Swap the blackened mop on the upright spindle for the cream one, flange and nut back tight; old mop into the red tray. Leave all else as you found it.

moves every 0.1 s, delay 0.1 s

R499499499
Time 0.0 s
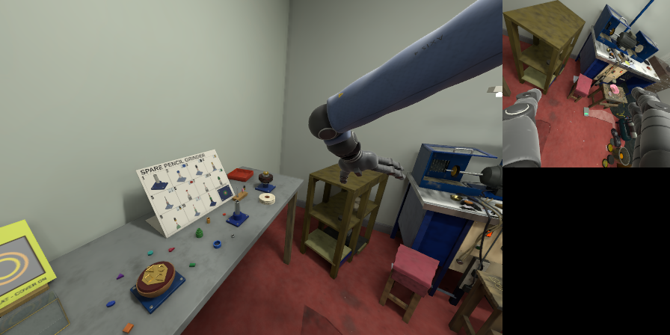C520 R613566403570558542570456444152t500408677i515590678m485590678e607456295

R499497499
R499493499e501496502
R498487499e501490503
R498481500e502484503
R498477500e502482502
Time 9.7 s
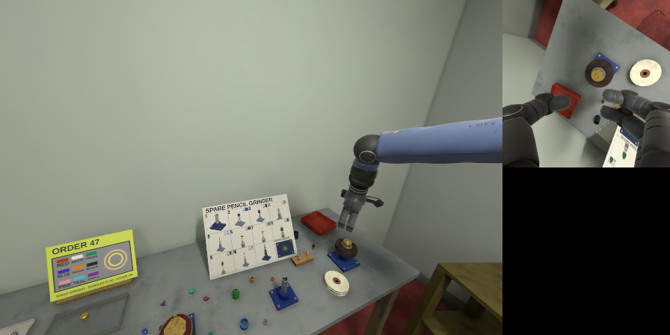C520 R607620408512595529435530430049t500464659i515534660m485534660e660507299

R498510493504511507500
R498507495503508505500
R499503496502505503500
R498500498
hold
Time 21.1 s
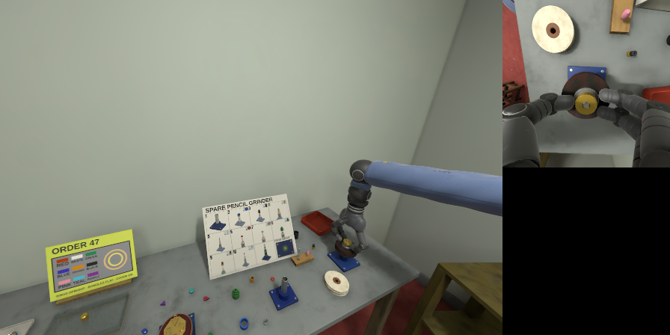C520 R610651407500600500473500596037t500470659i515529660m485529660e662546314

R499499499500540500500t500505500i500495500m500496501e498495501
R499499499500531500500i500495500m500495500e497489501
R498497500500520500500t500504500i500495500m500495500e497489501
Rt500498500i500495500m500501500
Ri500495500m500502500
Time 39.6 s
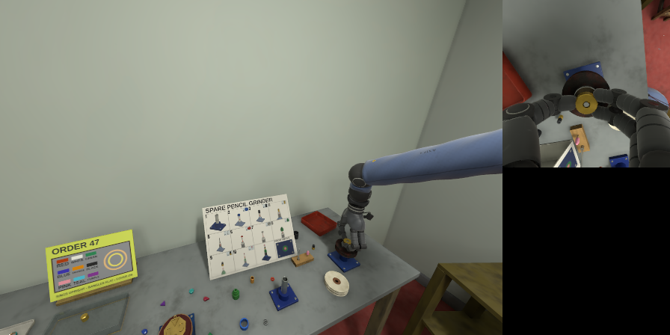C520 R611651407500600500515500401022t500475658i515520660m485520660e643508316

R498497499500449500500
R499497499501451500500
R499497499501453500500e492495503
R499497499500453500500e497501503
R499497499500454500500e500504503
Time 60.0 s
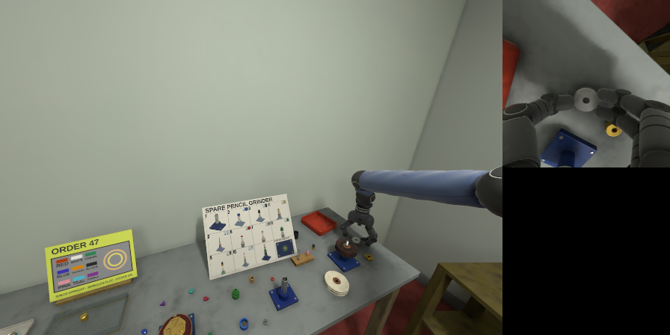C520 R639672433503600497582496442032t500471659i515526661m485525660e641544331

R498509498e501519502
R499504499e502518501
R500502499e499512502
Re497508503
hold
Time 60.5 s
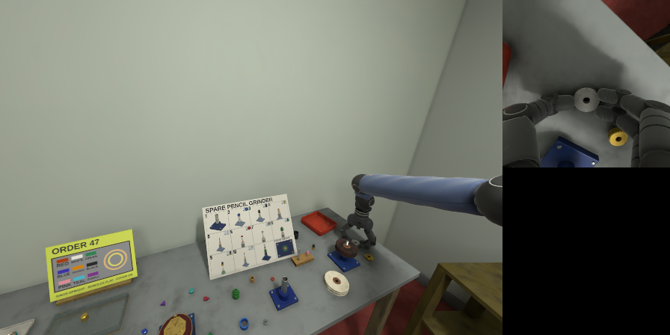C520 R639675433503600498582497442032t500471658i515526661m485526661e643549331

hold
hold
Rt500506498i500494498m500494498
Rt500501500i500499500m500499500
R499501498t500499500i500501500m500501500
Rt500497500i500503500m500503500
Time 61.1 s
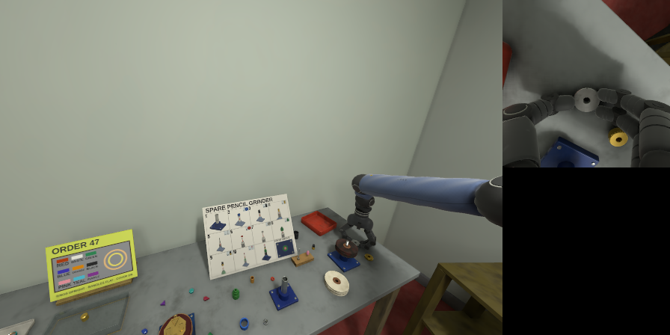C520 R639675433503600498582497442033t500471658i515527661m485526661e643550331

Rt500496500i500504500m500504500
Rt500494500i500507500m500507500
R498498499500499500500t500494500i500507499
Rt500495501i500506499m500504499
R499497499500500500500t500498501i500502499
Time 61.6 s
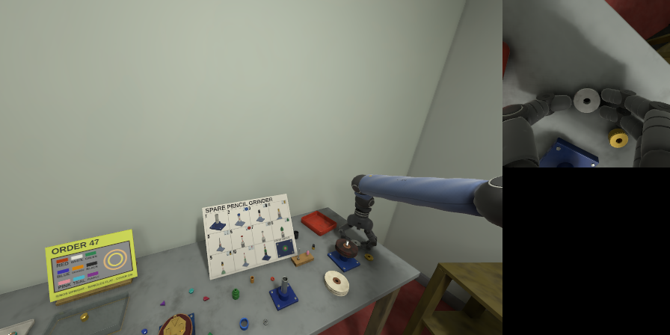C520 R639676433503600498582497443046t500464658i515534661m485533661e643550331

R499496499
R499491499t500501500i500499500
R499482499t500502500
R498471498501500500500t500499504i500506509m500507509
R497460497502498500500t500492514i500509516m500510516
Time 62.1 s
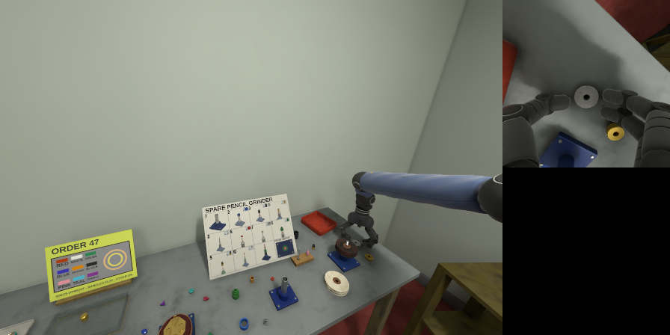C520 R639671433503600498582497443048t500464659i515535660m485534660e643548330

R496452496503496499500t500480517i500519516m500520516
R492449493505494499500t500476513i500515508m500516508
R487451488506493498500t500482505i500516503m500515503
R480457481507492498500m500509501
R473466476508491498500
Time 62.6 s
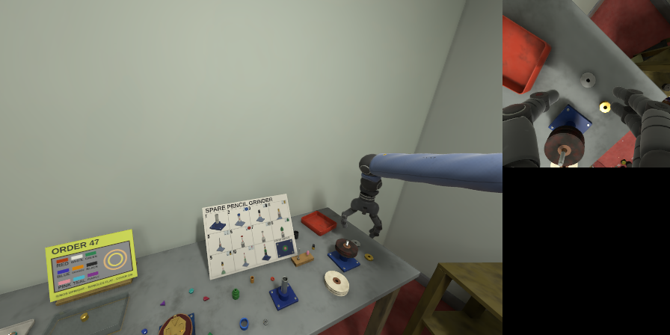C520 R635646429505600508587499451097t500438678i515558678m485558678e651531320

R466477470508490498500i500502500
R461487466508489497500
R461496465509490497500
R464504468508490497500e516499480
R472512475506492497500
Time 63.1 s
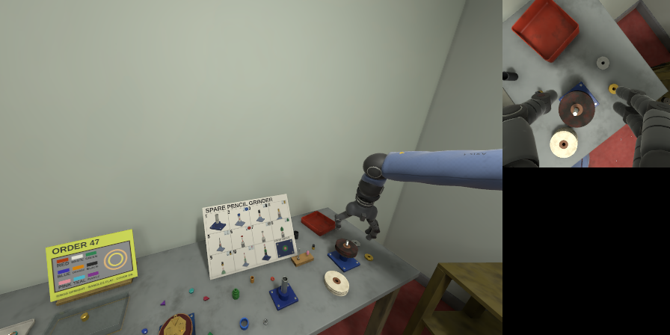C520 R617638413508596526595501468102t500437677i515561678m485561678e664523304

R479520483504495498500
R489525491
R496525496501499500500
R499520498
R499514498
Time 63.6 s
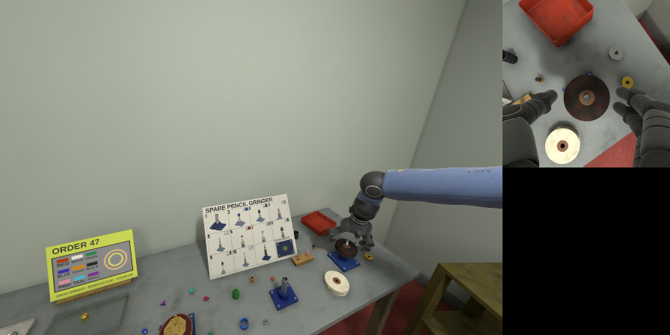C520 R610650407509594532597500475102t500437677i515561678m485561678e667527302

R499507499
R499504499
hold
hold
hold
Rt500506500i500494500m500495500
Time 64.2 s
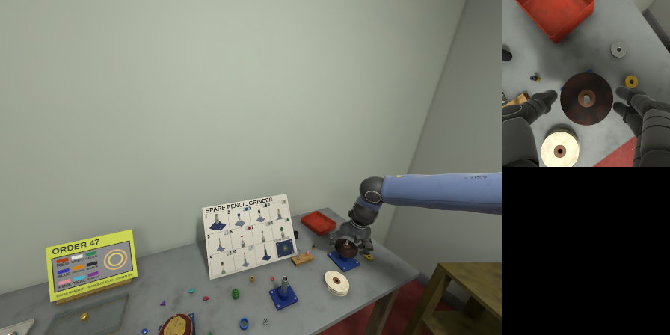C520 R610654407508594532597500475102t500437677i515561678m485561678e667530303

hold
hold
Ri500495500m500495500
Ri500495500m500495500
Rt500501500i500495500m500495500
Rt500503500i500495500m500495500
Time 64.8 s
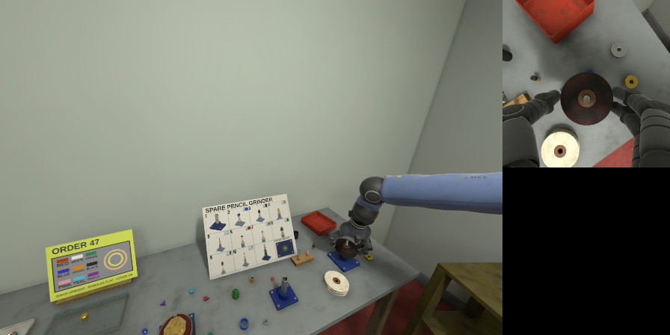C520 R610654407508594532597500475087t500443677i515552678m485553678e667530303

Rt500504500i500495500m500495500
Rt500505500i500495500m500495500
Rt500505500i500500501m500495498
Rt500505500i500496500m500496500
Rt500513499i500490499m500491499
Rt500520498i500483498m500485499
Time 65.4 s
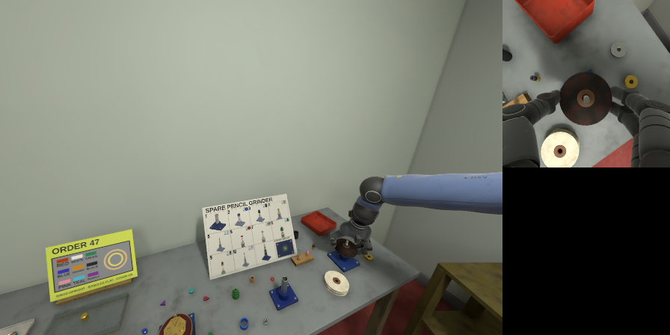C520 R610654407508594532597500475081t500446677i515550678m485549678e667530303

Rt500520497m500484498
Rt500522497i500482498m500482498
R498496499
R498492499t500521497
R499487500
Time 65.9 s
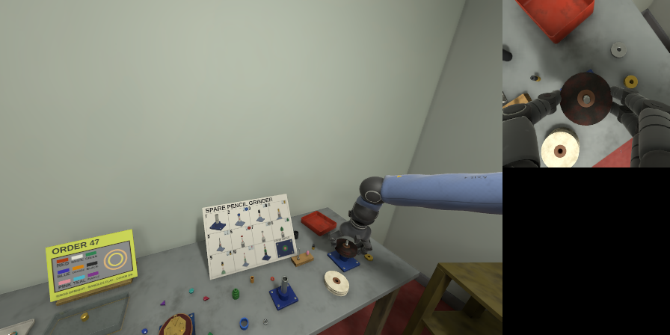C520 R610653407508594532597500475078t500448677i515549678m485548678e667530303

R499484499e499492498
R498481499
R498478500
R498477500
R498477502
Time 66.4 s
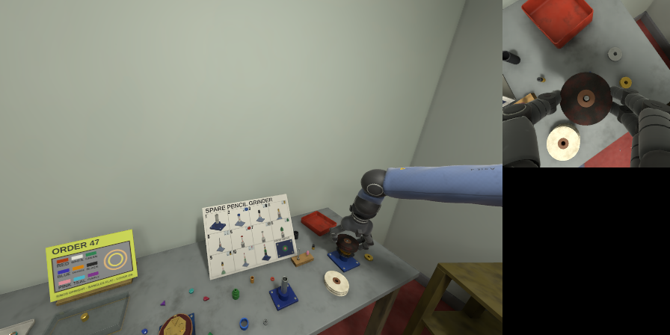C520 R610645407508594532597500475078t500448677i515549678m485548678e667525301

R498478508
R496481517
R495488529
R494494540e478500526
R493499548
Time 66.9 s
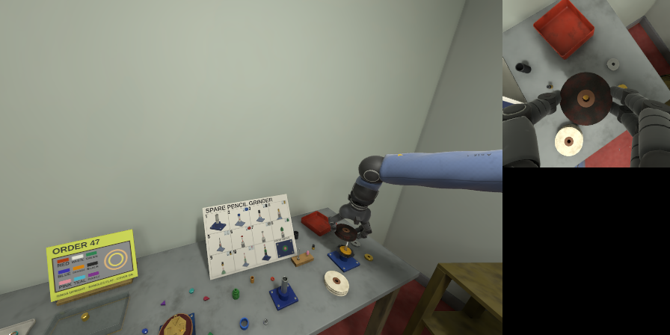C520 R609636417508595532597500475078t500448677i515549678m485548678e660521307

R492501551
R492502552501499500500
R493503551
R493507550
R493512549501500499500
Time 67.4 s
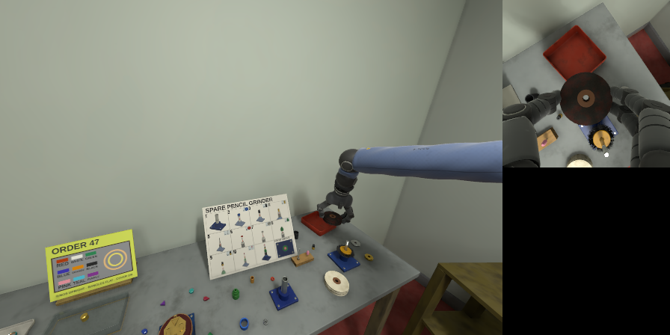C520 R605638444507595531597500476078t500448677i515549678m485548678e643526325

R493519547
R493524543
R495525536
R496521529
R497515519
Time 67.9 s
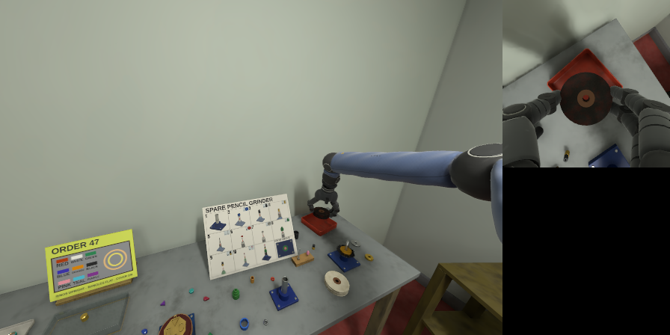C520 R602649465508595530597500476078t500448677i515549678m485548678e628536338

R497508511
R499502504
hold
hold
hold
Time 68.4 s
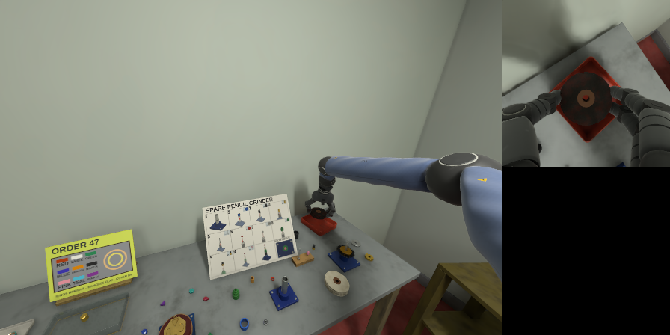C520 R602653471508595531597500476078t500448677i515549678m485548678e622541342

R499503500
R499508500
R500515499500499500500
R500520499
R500523499
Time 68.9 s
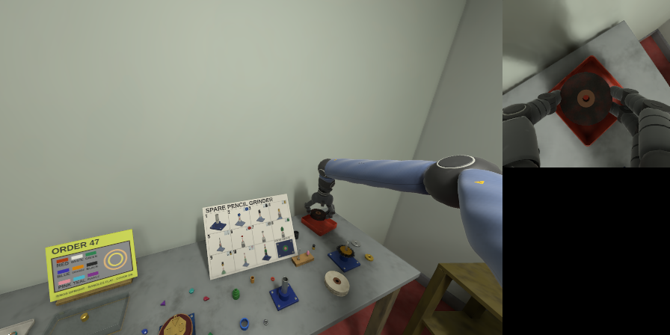C520 R602657472508595532597500476078t500448677i515549678m485548678e622544342

R499522499
R498517499
R498511499
R499504499
R500502498
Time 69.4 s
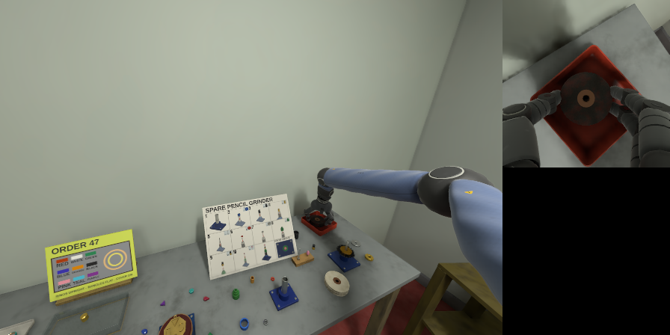C520 R602668472508595531597500476078t500448677i515549678m485548678e621550343

R499500499
R499500499
hold
hold
Rt500516498i500487498m500487499
Rt500505500i500495500m500496500
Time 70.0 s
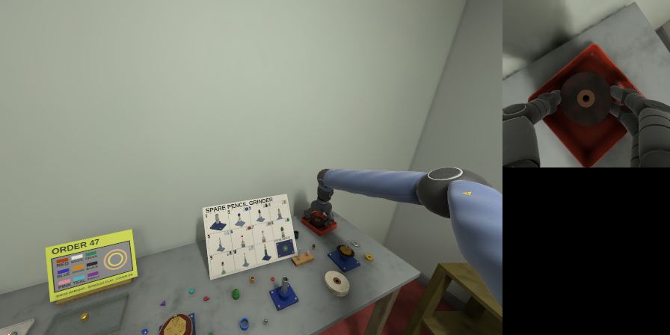C520 R602669472508595531597500476078t500448677i515549678m485548678e621551344

Rt500499500i500501500m500501500
Rt500498500i500502500m500502500
Rt500498500i500504500m500504500
Rt500497500i500504500m500505500
Rt500497500
Rt500498500i500502500m500505500
R499499499t500500499
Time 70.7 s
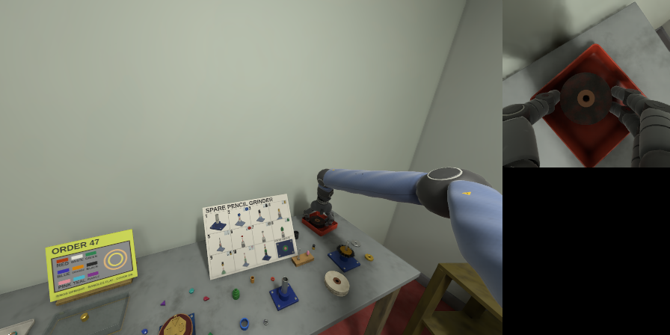C520 R602669472508595531597500476087t500443677i515553678m485551678e621551344

R499497499t500501500m500504501
R498494499
R498485499i500501500m500502500
R498475499t500496500i500505500m500504500
R497464496t500492500i500510500m500508500
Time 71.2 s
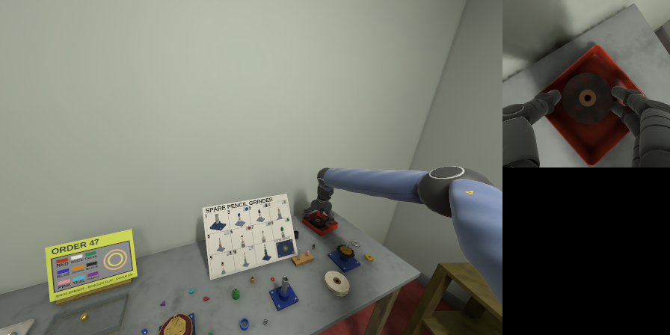C520 R602667471508595532597500476089t500443677i515554678m485556678e622549343

R496457492t500492500m500507500
R497454485i500505500e508471490
R497455477500499500500e515469485
R496460469
R495468461499499500500
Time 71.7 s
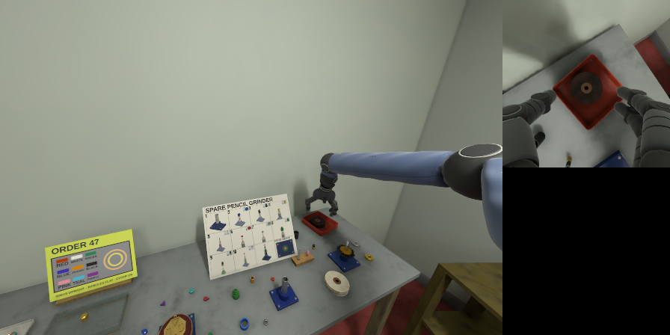C520 R601645466508594533597500477105t500435677i515563678m485563678e628533337

R493477455
R491483451499499500500
R491488449
R490491448499499501500
R490494447e525491475
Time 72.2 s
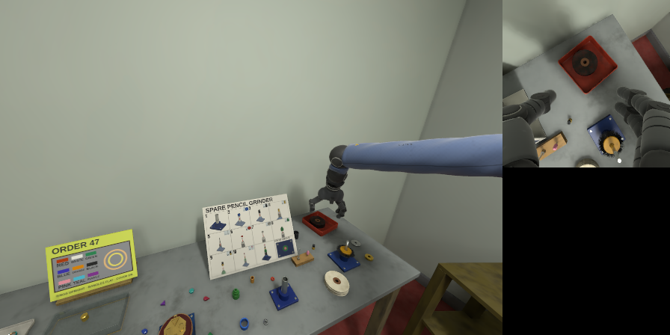C520 R598633442508594533598500478106t500435677i515563678m485563678e644522323

R491497447499499500500
R491501447498498500500
R491505447
R491507446
R490507446499499500500e518500479
